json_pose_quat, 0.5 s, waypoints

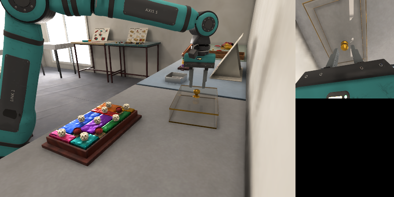R 621 479 909, 0 0 -100, -98 -21 0, 38. Camera 807 -220 1137, -47 79 -38, 86 51 -1
{"arm": {"position": [0.621, 0.479, 0.909], "rotation": [0.002, -0.778, 0.629, -0.001], "gripper": 0.038}}

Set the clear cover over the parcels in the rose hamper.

{"arm": {"position": [0.621, 0.480, 0.881]}}
